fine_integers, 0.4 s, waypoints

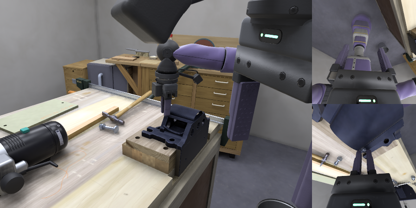R 275 -492 1041, -1 0 -100, -17 99 0, 11. L 328 -14 1221, 0 0 -100, 0 -100 0, 68. Camera 442 103 1313, -21 -90 -38, -98 21 3
27451,-49227,104125,2691,-31242,-34,1119,32753,-1373,122077,-31393,-5,27,6800

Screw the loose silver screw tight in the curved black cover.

27338,-49107,104002,6383,-30772,-83,1130,32746,-1359,122074,-31404,-4,13,6800
